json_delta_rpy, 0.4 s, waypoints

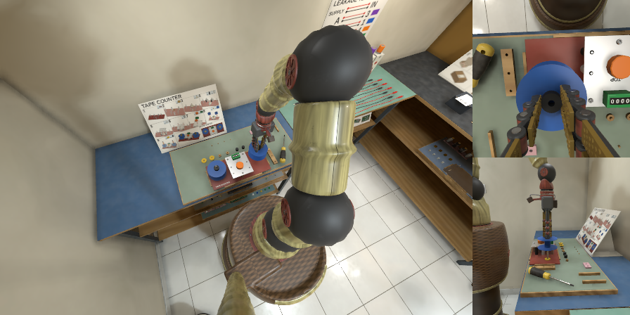R 418 -177 962, 0 0 -100, 10 100 0, 25. Camera 33 159 1728, 43 -23 -87, -47 -88 0

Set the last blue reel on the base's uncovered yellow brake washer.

{"arm": {"position": {"x": -0.2, "y": 0.5, "z": -40.9}, "rotation": {"roll": -0.2, "pitch": -0.3, "yaw": 0.0}, "grip": 0.00}}
